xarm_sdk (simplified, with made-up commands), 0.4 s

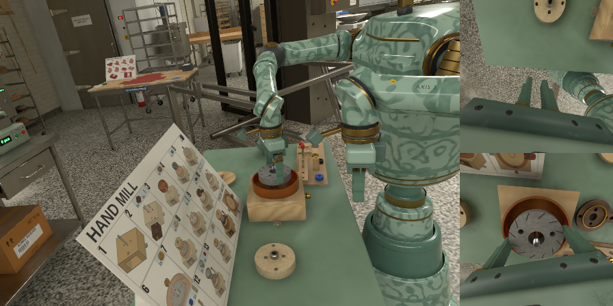R 444 18 124, 0 0 -100, 6 -100 0, 100. L 337 338 220, 0 1 -100, -38 -92 -1, 18. Base. Camera 604 870 598, -4 -91 -41, -98 10 -14
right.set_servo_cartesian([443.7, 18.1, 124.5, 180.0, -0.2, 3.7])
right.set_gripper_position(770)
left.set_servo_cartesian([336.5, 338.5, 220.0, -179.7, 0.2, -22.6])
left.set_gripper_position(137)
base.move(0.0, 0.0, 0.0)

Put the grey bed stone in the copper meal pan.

right.set_servo_cartesian([444.7, 17.3, 110.4, 180.0, -0.2, 4.1])
right.set_gripper_position(680)
left.set_servo_cartesian([336.3, 338.3, 220.2, -179.7, 0.2, -22.6])
base.move(0.3, 0.2, 0.0)
